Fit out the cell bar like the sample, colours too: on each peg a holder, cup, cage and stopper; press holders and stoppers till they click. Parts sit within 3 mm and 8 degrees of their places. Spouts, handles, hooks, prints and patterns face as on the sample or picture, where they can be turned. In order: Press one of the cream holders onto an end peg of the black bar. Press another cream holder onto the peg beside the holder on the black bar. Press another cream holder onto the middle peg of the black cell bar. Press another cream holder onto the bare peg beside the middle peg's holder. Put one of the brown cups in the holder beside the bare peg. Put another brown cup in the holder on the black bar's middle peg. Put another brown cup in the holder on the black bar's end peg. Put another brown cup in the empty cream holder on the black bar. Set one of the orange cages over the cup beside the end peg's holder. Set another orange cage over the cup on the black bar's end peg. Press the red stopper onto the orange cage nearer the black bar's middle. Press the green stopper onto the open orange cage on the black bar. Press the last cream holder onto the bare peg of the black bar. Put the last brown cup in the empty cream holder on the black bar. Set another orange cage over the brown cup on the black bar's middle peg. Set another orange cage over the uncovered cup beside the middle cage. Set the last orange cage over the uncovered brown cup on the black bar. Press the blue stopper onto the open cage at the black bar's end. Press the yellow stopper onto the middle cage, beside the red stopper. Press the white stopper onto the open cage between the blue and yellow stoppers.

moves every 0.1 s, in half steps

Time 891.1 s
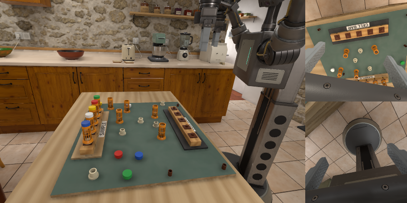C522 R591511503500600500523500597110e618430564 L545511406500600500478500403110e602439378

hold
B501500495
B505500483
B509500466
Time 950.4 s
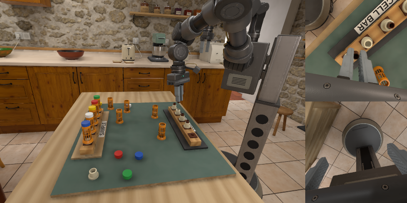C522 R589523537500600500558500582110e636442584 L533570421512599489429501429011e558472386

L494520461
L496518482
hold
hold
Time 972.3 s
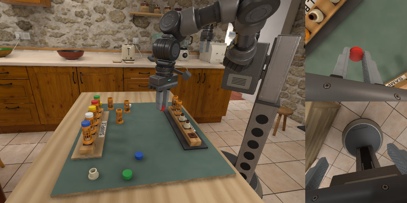C522 R589523537500600500558500582110e636442584 L512565394500600500429499429024e569473378

L573482587e534476500
L570486585e526482501
L562494572e518488503
L551498559e510492503
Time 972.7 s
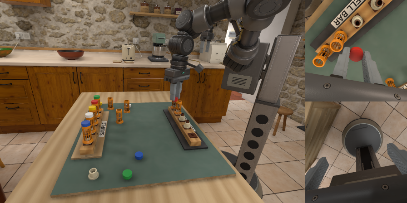C522 R589523537500600500558500582110e636443584 L527562410499600499429499429024e575469379

L534502542
L520504524
L509504511
hold
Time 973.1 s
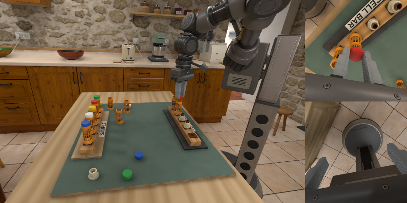C522 R589523537500600500558500582110e636442584 L532563416500600500429500429024e575469379

hold
hold
L502506501
L502514501
L500516500
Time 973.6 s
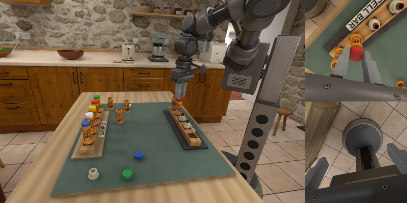C522 R589523537500600500558500582110e636442584 L532564417500600500429500429024e575470379

L500514500
L499510502
L499508502
L500504500
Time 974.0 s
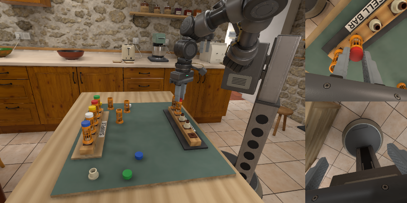C522 R589523537500600500558500582110e636442584 L532566417500600500429500429024e573471378

hold
hold
L500510500
L500516500
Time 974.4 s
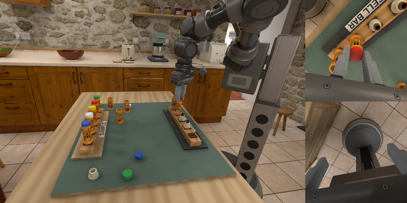C522 R589523537500600500558500582110e636442584 L532566417500600500429500429024e573471378

L500524500
L500528500
L500530500
L498528499
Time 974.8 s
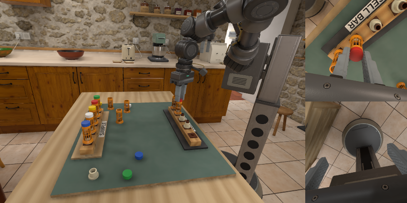C522 R590523538500600500558501582110e636442584 L532567417499600499429499429024e573472378

L498516499
L500504497
L500502497
L500502500
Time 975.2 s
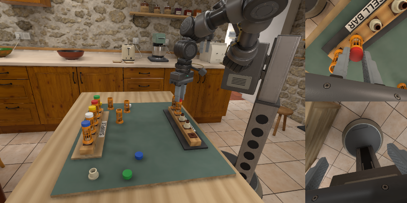C522 R589523537500600500558500582110e636443584 L532567417500600501429501429024e573472378

hold
hold
L500502500500500500521
hold
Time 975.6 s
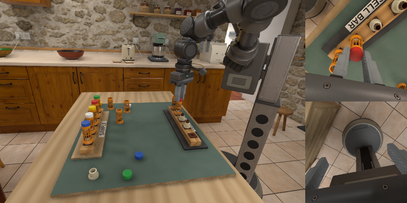C522 R589523537500600500558500582110e636442584 L532567417500600500429500429031e573472378

hold
hold
L500496500
L501486498
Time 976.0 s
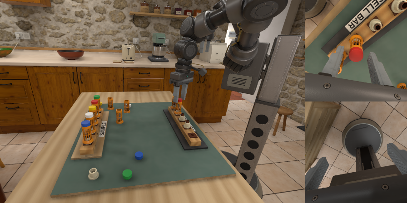C522 R589523537500600500558500582110e636442584 L532567417500600500429500429045e573472378

L497474493
L486468475
L473470451
L459484426
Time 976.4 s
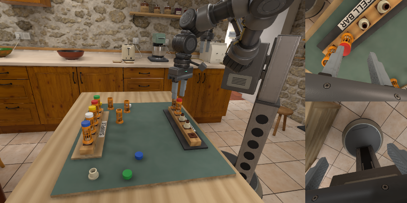C522 R589523537500600500558500582110e636442584 L528560409500600500429500429045e577469378

L451502411
L447514403
L445520402
L448526404
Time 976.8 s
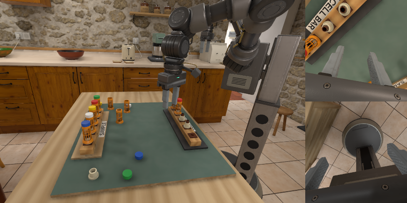C522 R589523537500600500558500582110e636442584 L517563389500600501429501429045e575472377

L450528405
L449530407
L447532405
L447534405
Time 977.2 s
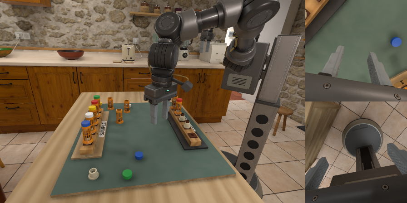C522 R589523537500600500558500582110e636442584 L507569372500600501429501429045e566478377

L447536405
L448536408
L449536409
L453534417
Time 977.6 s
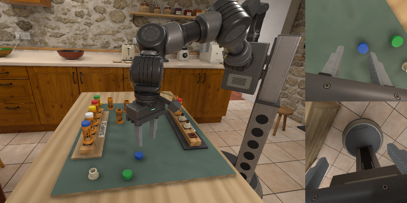C522 R589523537500600500558500582110e636442584 L495577350500600501429501429045e552488380

L460530429
L463530434e439560530
L464528437e451566524
L469524443
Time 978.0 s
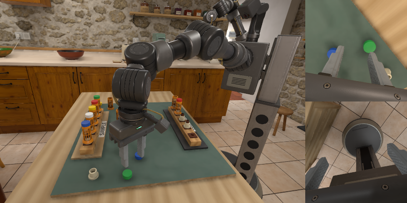C522 R589523537500600500558500582110e636443584 L488582336501600500429501430045e538502386

L479520458
L488514472
hold
hold
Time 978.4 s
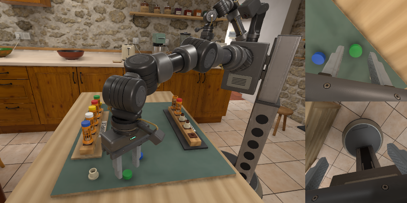C522 R589523537500600500558500582110e636443584 L485585331500600500429500429045e536513386

hold
hold
L499512502
L499522502
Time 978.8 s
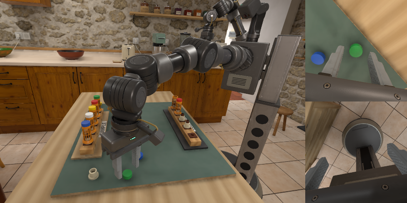C522 R589523537500600500558500582110e636443584 L485586331500600500429500429045e536513386

L499522502
L499518502
hold
hold
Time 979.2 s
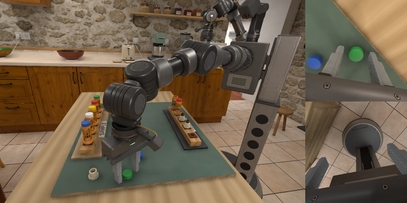C522 R589523537500600500558500582110e636443584 L485589331500600500429500429045e536515386

hold
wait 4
L502498501500500500460
L502498501500500500460
L500500500500500500460
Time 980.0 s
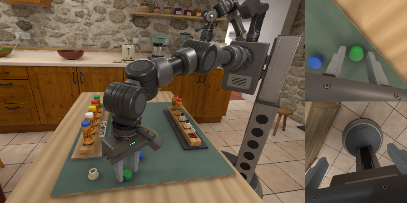C522 R589523537500600500558500582110e636443584 L485589332500600500429500429031e536515386

L500500500500500500462
hold
hold
L500492503
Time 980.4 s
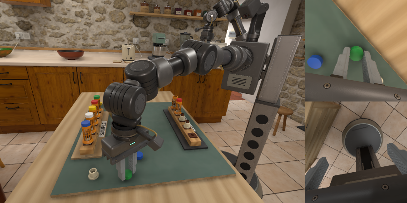C522 R589523537500600500558500582110e636443584 L485589331500600500429500429023e536515386

L502480504
L503466520
L510456544
L517450566
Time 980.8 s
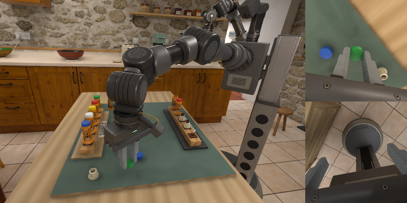C522 R589523537500600500558500582110e636443583 L485583336499600500429500429023e536506387

L525452582
L530458588
L534464593
L537468600
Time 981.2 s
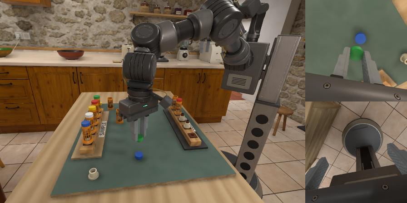C522 R589523537500600500558500582110e636443583 L491574354499600500429499429023e547487385

L537472603
L539474604
L540476605
L541478604
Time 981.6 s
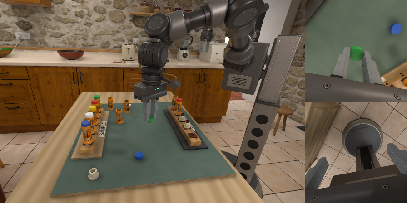C522 R589523537500600500558500582110e636443583 L500568377499600500429499429023e559477382

L543480602
L547484603
L548484601
L551484601
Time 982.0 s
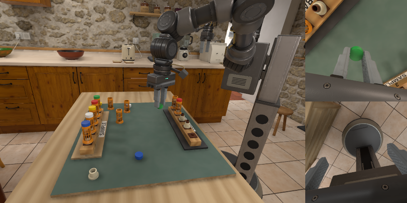C522 R589523537500600500558500582110e636443583 L510565398499600500429499429023e565473381

L552486599
L555488598
L557490600
L554492593
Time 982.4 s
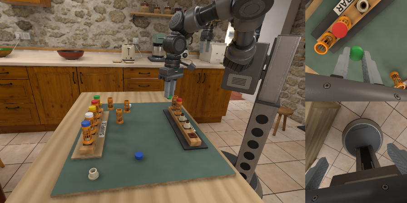C522 R589523537500600500558500582110e636443583 L520562416499600499429499429023e567471382

L548496581
L539500565e487486518
L529504545
L517504527
